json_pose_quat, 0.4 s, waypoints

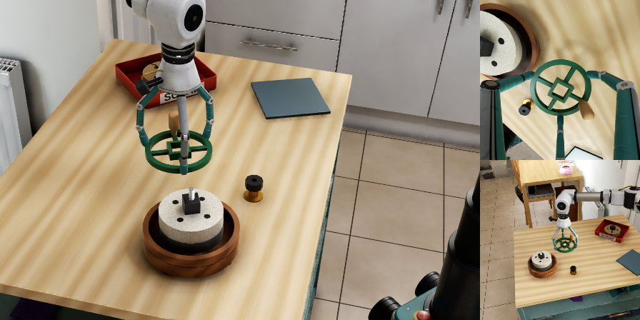R 611 -354 101, 1 0 -100, -36 -93 -1, 123, tips 0 -66 199, 58 35 200, -60 36 200. Base. Camera 1166 629 932, -46 -65 -60, -83 55 4
{"arm": {"position": [0.611, -0.354, 0.101], "rotation": [0.003, -0.983, 0.181, -0.004], "gripper": 0.123, "thumb": [0.000, -0.066, 0.199], "index": [0.058, 0.035, 0.200], "middle": [-0.060, 0.036, 0.200]}, "base": [0.000, 0.000, 0.000]}

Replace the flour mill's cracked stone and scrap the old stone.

{"arm": {"position": [0.661, -0.234, 0.178], "rotation": [0.001, -0.984, 0.181, -0.002], "gripper": 0.108, "thumb": [0.000, -0.025, 0.196], "index": [0.006, 0.004, 0.193], "middle": [-0.006, 0.001, 0.191]}}
